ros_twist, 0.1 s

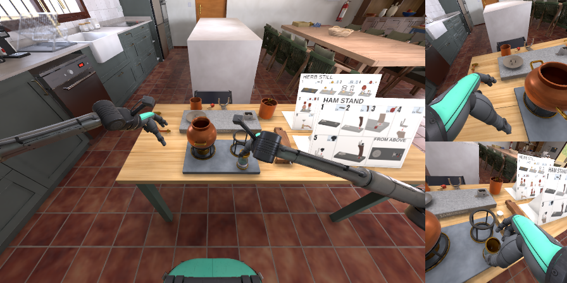R 514 -134 866, 29 30 -91, 72 -69 0, 39, tips 15 9 124, 15 83 125, 6 44 74, -10 40 66, -22 40 59. L 573 199 901, 9 -41 -91, -98 -22 1, 96, tips 15 12 123, 24 -106 124, 6 -106 125, -10 -40 66, -21 -39 59. Base. Head 0 38. Camera 144 0 1290, 70 0 -72, 0 -100 0

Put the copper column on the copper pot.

right_twist: {linear: {x: 0.000, y: 0.000, z: 0.000}, angular: {x: 0.00, y: 0.00, z: 0.00}}
right_gripper: {position: 0.039}
right_thumb: {thumb_x: 0.000, thumb_y: 0.000, thumb_z: 0.000}
right_index: {index_x: 0.000, index_y: 0.000, index_z: 0.000}
right_middle: {middle_x: 0.000, middle_y: 0.000, middle_z: 0.000}
right_ring: {ring_x: 0.000, ring_y: 0.000, ring_z: 0.000}
right_little: {little_x: 0.000, little_y: 0.000, little_z: 0.000}
left_twist: {linear: {x: 0.000, y: 0.000, z: 0.000}, angular: {x: 0.00, y: 0.00, z: 0.00}}
left_gripper: {position: 0.096}
left_thumb: {thumb_x: 0.000, thumb_y: 0.000, thumb_z: 0.000}
left_index: {index_x: 0.000, index_y: 0.000, index_z: 0.000}
left_middle: {middle_x: 0.000, middle_y: 0.000, middle_z: 0.000}
left_ring: {ring_x: 0.000, ring_y: 0.000, ring_z: 0.000}
left_little: {little_x: 0.000, little_y: 0.000, little_z: 0.000}
cmd_vel: {linear: {x: 0.000, y: 0.000}, angular: {z: 0.00}}
head: {pan: 0.00, tilt: 0.00}
